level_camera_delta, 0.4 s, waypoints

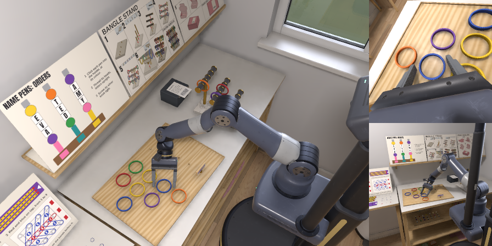R -87 1256 685, -3 71 -71, -100 -1 3, 79. Base. Camera 2078, 0 77 64, 100 0 0

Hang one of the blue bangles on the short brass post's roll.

R500500501500500500481 B500500500
